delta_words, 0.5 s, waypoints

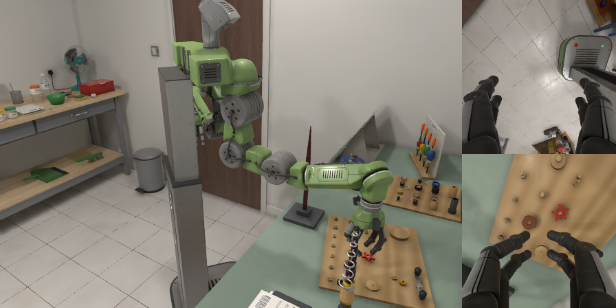R 395 716 850, 0 100 1, 99 0 15, 27, tips 19 -21 147, 18 21 147, -18 21 147, -18 -21 147. L -206 696 1741, 0 100 0, 29 0 -96, 126, tips 18 74 147, 18 -74 147, -18 -74 147, -18 74 147. Base. Camera 820, -1 41 91, 100 3 0

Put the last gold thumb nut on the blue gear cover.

R right 51 down 18 near 34 tipnear 1 cw 58 close 1t500500501i500500500m500500500r500500500 L right 0 B500500500
